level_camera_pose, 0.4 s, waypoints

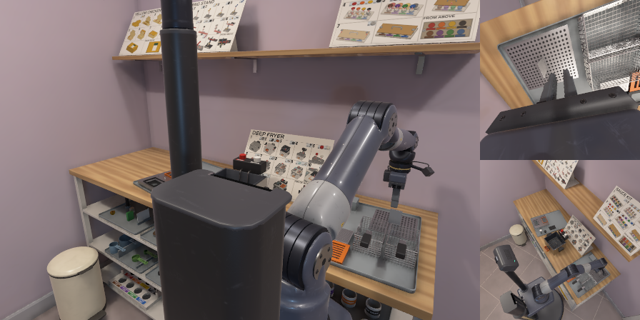R 546 452 899, 2 100 -3, -55 -1 -84, 16. Base. Camera 563, 0 31 95, 100 0 0
R637613475502600497445499416016 B500500500

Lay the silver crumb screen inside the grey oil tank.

R645615483500600499445500416016
